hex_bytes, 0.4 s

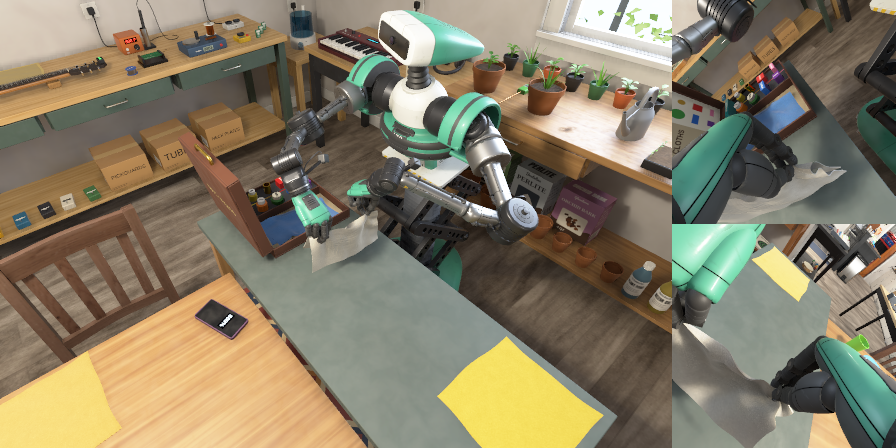R -71 775 786, -1 100 0, 63 1 -78, 0, tips 15 41 126, 23 52 126, 5 51 126, -10 42 56, -22 42 51. L 59 777 886, 0 100 1, 62 0 -79, 0, tips 14 -41 123, 23 -52 126, 6 -51 125, -10 -43 56, -22 -42 51. Base. Camera 1717, -3 68 73, 100 4 0

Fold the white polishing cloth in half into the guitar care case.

7C46E489B800800800FFF8008008008008008008008008008008008008008008007BE6E088C800800800FFF800800800800800800800800800800800800800800800800800800
